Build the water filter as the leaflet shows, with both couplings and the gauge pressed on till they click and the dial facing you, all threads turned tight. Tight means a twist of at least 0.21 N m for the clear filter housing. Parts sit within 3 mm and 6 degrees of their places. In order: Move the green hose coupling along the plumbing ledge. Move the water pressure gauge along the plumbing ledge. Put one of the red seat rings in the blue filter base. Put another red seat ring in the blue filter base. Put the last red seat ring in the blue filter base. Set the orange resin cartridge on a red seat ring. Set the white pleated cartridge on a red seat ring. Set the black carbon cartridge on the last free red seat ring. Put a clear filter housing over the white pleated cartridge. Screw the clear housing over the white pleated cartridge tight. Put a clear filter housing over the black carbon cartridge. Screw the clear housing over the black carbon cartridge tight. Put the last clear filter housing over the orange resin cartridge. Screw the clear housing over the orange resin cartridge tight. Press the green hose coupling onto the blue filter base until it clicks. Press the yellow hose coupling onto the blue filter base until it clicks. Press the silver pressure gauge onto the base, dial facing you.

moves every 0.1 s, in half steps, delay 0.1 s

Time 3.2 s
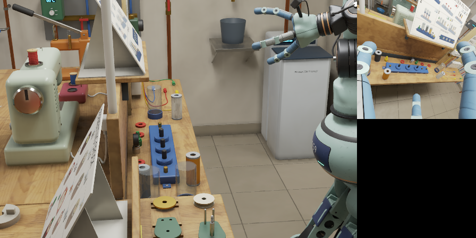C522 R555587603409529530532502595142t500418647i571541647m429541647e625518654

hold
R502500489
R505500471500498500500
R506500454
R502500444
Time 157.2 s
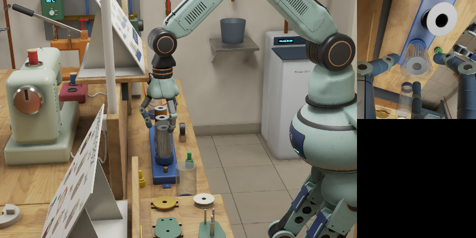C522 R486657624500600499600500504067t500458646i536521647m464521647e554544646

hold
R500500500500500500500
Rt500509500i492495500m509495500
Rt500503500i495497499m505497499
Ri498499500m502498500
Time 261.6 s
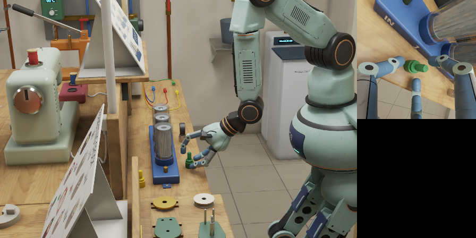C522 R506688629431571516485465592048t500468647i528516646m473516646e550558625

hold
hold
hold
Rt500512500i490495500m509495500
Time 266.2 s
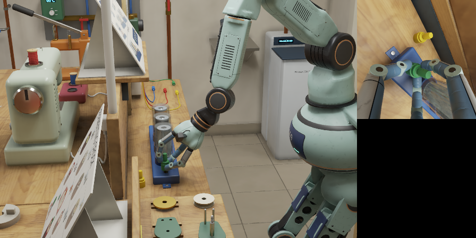C522 R488680607437577499458467585021t500482646i514509645m482512646e553552628

hold
Ri492496497
Rt500510495i493497497m514490493
hold
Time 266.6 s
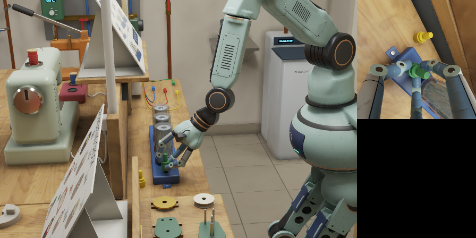C522 R488680607437578499458467585021t500482646i513508645m481511646e554551628

hold
R500504500t499517492i485492491m522486487
R503508501t499525486i475486482m532481477
R503512501t499523487i477487484m529481479
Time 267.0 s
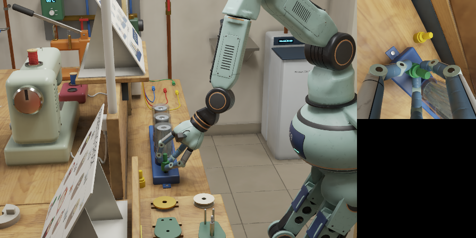C522 R488680607437577499458467584019t500483646i513508645m483511646e553552628

R500514500502500499500t499524486i476486482m530480477
R500516500i474485481m531479476
R501518502t499524486
R501520502t499524486
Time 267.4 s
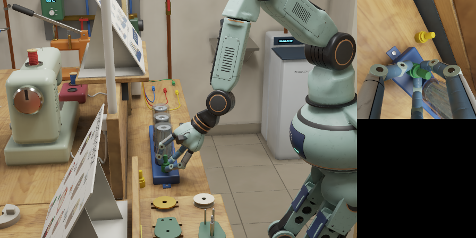C522 R488682607436577500458466584019t500484645i513508645m483512646e553553627

R501522502
R501522502i473484479m530480478
R501514502
R501508502
R501502502
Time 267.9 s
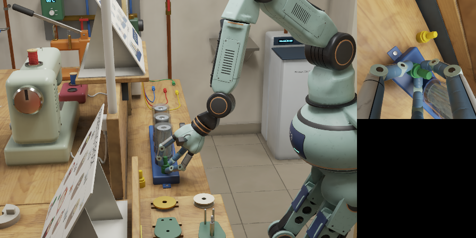C522 R488683606436577500458466584019t500484645i514509645m484513646e552554627

R501498502
R501496502
R501496502
R501496502
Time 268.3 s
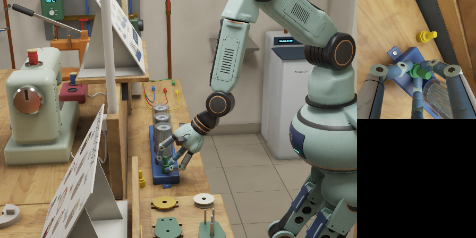C522 R488682607437578500458466584019t500484645i513508644m483512646e552553628

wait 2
R500500500
hold
Ri474485481m531480477
hold
Rt500515492i483490490m520487488
Rt500503499i497498499m504498499
Rt500498500i501501500m499501500
Rt500497500i503502500m497502500
Rt500492500i507504500m494503500
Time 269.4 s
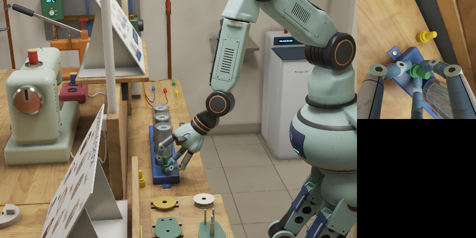C522 R488682607437578500458466584024t500481646i515509645m481513647e552553627

Rt500488500i512507501m490504500
Ri510505501m494502500
Rt500495500i506503501m497500500
hold
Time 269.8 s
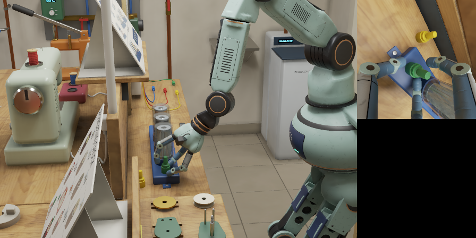C522 R488682607437578500458466584045t500469647i526515646m474516647e552553627

Rt500500501
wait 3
R508478502
R515456502500498500500t500506500i497498501m504497500
R519440500497492499500t500501500
